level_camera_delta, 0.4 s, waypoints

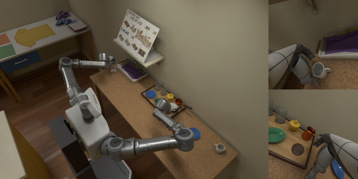R 277 1282 915, 2 100 1, 86 -3 50, 104, tips 9 -10 133, 25 111 135, 7 112 135, -11 44 71. L -241 1277 1501, 2 100 7, -28 7 -96, 73, tips 11 -6 134, 26 -95 135, 7 -96 135, -10 -44 71. Base. Camera 1360, -1 74 68, 100 1 0

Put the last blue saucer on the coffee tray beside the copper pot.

R616507393499478501500t500500500i500501500r500500499 L500529500500500500499t500500500i500500500m500500500r500500500 B500500500
